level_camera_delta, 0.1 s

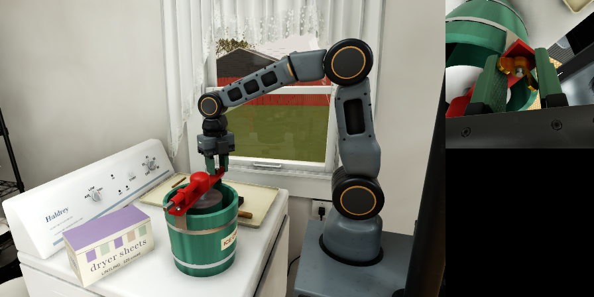R -28 301 746, 0 100 0, 88 0 47, 31. Base. Camera 525, -1 31 95, 100 4 0

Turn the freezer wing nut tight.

R499500500500558500495 B500500500
